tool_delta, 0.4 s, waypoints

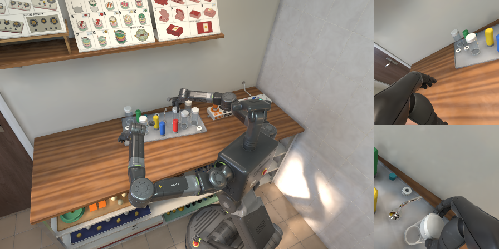R -35 1092 1366, 0 100 0, -36 0 93, 51, tips 15 13 124, 24 78 125, 6 78 125, -10 40 64, -21 40 57. L -266 956 861, 0 100 0, 70 0 -72, 96, tips 15 12 123, 21 -106 124, 4 -106 125, -13 -107 122, -28 -104 102. Base. Camera 2064, 3 68 74, 100 -4 0

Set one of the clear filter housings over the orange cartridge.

R498500441500500500485t502530494i498483497m500485496r500500495l501500497 L500500500500500500500 B500500500
